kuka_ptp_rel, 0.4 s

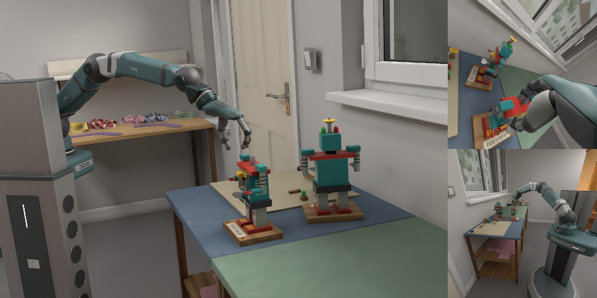R joints 105 48 56 32 0, -124 -749 245, -4 -14 -99, -26 -96 14, 40, tips 15 19 124, 23 74 125, 7 75 126. Torso joints 555. Base. Camera -1484 -1189 557, 92 32 -22, 31 -95 -8

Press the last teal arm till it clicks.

PTP_REL {A1 -0.19, A2 -0.11, A3 4.50, A4 -4.36, A5 -0.16}
